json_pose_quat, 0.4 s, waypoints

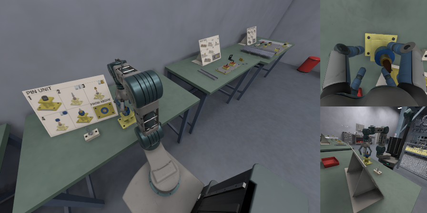R 486 -115 113, -1 0 -100, 78 62 -1, 76, tips 0 -47 157, 62 0 158, 0 48 158, -48 0 157. Base. Camera -6 105 627, 47 -51 -72, -74 -68 0
{"arm": {"position": [0.486, -0.115, 0.113], "rotation": [0.005, -0.434, -0.901, 0.000], "gripper": 0.076, "thumb": [0.000, -0.047, 0.157], "index": [0.062, 0.000, 0.158], "middle": [0.000, 0.048, 0.158], "ring": [-0.048, 0.000, 0.157]}, "base": [0.000, 0.000, 0.000]}

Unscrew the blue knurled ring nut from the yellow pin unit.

{"arm": {"position": [0.446, -0.064, 0.113], "rotation": [0.002, -0.432, -0.902, 0.000], "gripper": 0.075, "index": [0.047, 0.000, 0.157], "middle": [0.000, 0.046, 0.157]}, "base": [0.000, 0.000, -0.003]}
